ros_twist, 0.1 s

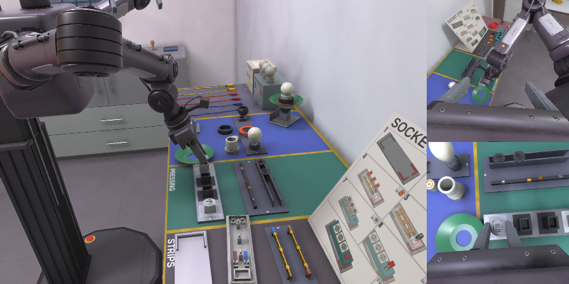R 452 -189 877, 43 -2 -90, -3 -100 1, 29. L 319 -27 1271, 17 -75 -64, -97 -22 0, 110. Base. Camera 396 -962 1347, 10 87 -48, 99 -14 -5

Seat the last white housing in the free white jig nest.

right_twist: {linear: {x: 0.003, y: 0.005, z: -0.006}, angular: {x: 0.02, y: 0.08, z: -0.06}}
right_gripper: {position: 0.026}
left_twist: {linear: {x: 0.000, y: 0.000, z: 0.000}, angular: {x: 0.00, y: 0.00, z: 0.00}}
left_gripper: {position: 0.110}
cmd_vel: {linear: {x: 0.000, y: 0.000}, angular: {z: 0.00}}
